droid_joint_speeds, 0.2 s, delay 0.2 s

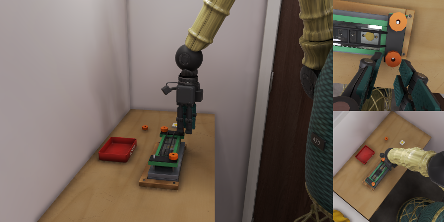R joints 160 -9 -8 136 25 -27 -5, 513 -244 986, 0 0 -100, -37 -93 0, 32. Torso joints 609. Camera 631 663 1364, -5 -94 -34, -100 5 1

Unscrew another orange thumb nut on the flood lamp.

[0.04, 0.43, 0.15, -0.01, -1.04, 0.10, -1.24, 0.80, 0.000]
